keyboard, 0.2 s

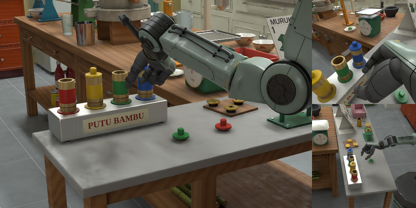R -59 363 1349, -54 75 38, 61 3 79, 22, tips 20 28 149, 20 85 150, 8 52 90, -13 48 80. Camera 520, -1 30 95, 100 2 0

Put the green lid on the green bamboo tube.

> d37 f22 s13 x1
